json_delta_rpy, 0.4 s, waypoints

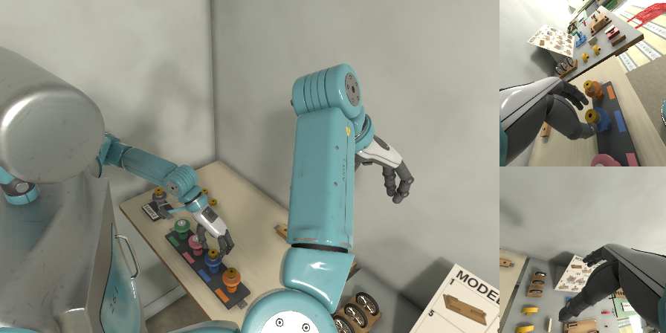R 552 -30 1295, 0 0 -100, 100 0 0, 96, tips 15 -12 123, 21 106 124, 4 106 125. L 328 246 900, 0 -1 -100, -77 64 -1, 41, tips 15 -18 124, 24 -74 126, 6 -73 126. Base. Camera 261 -415 1670, 19 79 -59, 98 -22 3

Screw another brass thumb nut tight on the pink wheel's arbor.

{"right": {"position": {"x": 0.2, "y": -0.1, "z": -0.2}}, "left": {"position": {"x": 17.5, "y": 153.9, "z": -5.5}, "rotation": {"roll": 0.1, "pitch": 0.1, "yaw": 11.8}, "grip": 0.41, "thumb": {"thumb_x": 0.1, "thumb_y": -1.3, "thumb_z": 0.5}, "index": {"index_x": -0.1, "index_y": 0.1, "index_z": 0.0}, "middle": {"middle_x": 0.1, "middle_y": 0.1, "middle_z": 0.0}}}
